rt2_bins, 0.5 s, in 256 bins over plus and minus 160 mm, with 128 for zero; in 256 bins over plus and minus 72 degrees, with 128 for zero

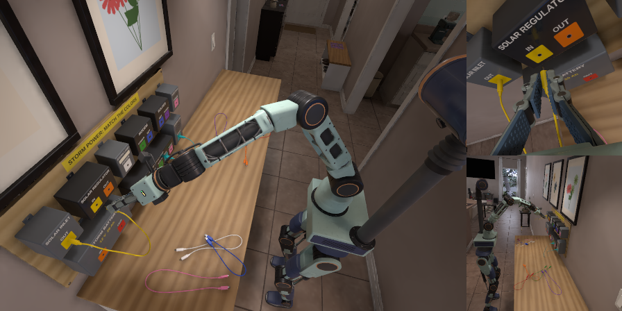R 725 341 376, 75 28 -60, 0 -91 -42, 10. Base. Camera 335 625 992, 13 -69 -71, -97 -25 7

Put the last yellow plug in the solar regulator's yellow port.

0 131 128 128 128 128 129 255 128 128 128
